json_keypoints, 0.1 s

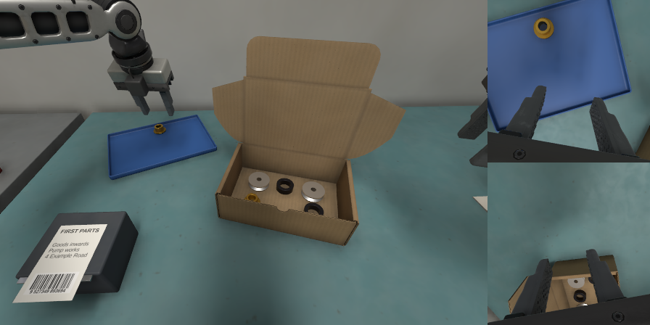R 425 -237 223, 17 -1 -98, -98 3 -17, 41. L 559 327 136, 25 4 -97, 15 -99 0, 52. Base. Head 12 42. Camera 121 18 408, 73 16 -67, 21 -98 0
{"right": {"points": [404.7, -236.2, 341.1, 455.2, -238.2, 228.2, 395.7, -236.2, 217.7]}, "left": {"points": [528.5, 322.7, 251.7, 564.3, 292.1, 135.7, 553.7, 362.9, 135.8]}, "base": [0.0, 0.0, 0.000], "head": [0.216, 0.734]}

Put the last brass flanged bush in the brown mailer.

{"right": {"points": [405.1, -236.4, 341.1, 455.5, -238.5, 228.1, 395.9, -236.5, 217.7]}, "left": {"points": [570.7, 361.8, 244.8, 610.3, 332.8, 129.6, 597.8, 403.3, 129.8]}}
